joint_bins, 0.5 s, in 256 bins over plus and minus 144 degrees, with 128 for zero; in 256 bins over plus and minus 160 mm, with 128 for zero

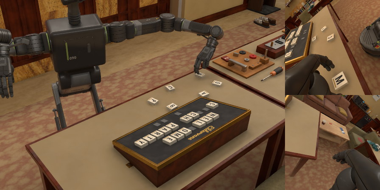R joints 125 88 -81 132 -94 93 -130, 366 -358 217, 0 0 -100, 99 -15 0, 96, tips 15 -12 123, 21 106 124, 4 106 125, -13 107 122, -28 104 102. L joints 105 102 -98 62 125 -96 -100, 257 657 47, 0 0 -100, -46 89 0, 68, tips 15 -5 124, 23 -88 125, 7 -88 125, -10 -40 66, -22 -39 59. Torso joints 205. Base. Camera 1721 -274 996, -78 30 -55, 36 93 0

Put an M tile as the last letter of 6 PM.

128 128 128 128 128 128 128 255 128 128 128 128 128 128 128 128 128 128 128 128 128 128 128 127 128 124 129 131 132 126 136 128 122 128 128 136 128 128 136 128 128 128 128 128 128 128 128 128 128 128
